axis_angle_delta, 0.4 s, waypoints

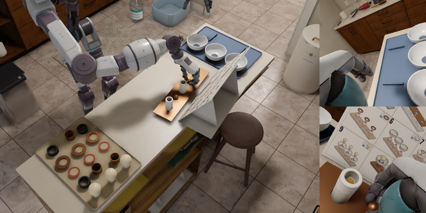R 710 288 42, -2 1 -100, 95 31 -2, 15, tips 22 40 152, 34 75 154, 9 76 154. L 382 612 194, 0 0 -100, -70 -71 0, 119, tips 22 14 152, 34 -130 153, 9 -130 155. Camera 1557 -551 1267, -50 38 -78, 60 80 0

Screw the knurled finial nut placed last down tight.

right position: 0.1 0.1 0.1; rotation: -0.03 -0.01 -1.00 30.9; gripper: 1.6; thumb: 0.0 -0.1 0.0; index: 0.0 0.1 0.0; middle: 0.0 0.1 0.0
left position: 0.0 0.1 0.0; rotation: 0.46 0.35 -0.82 0.5; thumb: 0.0 0.0 0.0; index: 0.0 0.0 0.1; middle: 0.0 0.0 0.0
